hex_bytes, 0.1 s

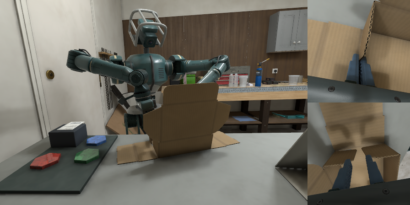R -30 227 599, 13 99 4, -30 0 95, 29. L 209 307 654, 11 87 -48, -97 0 -23, 3. Base. Camera 331, -1 20 98, 100 4 0

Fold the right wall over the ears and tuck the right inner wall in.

8F684874A82678B666D167EC80B82D8067EE7F9FFF800800800
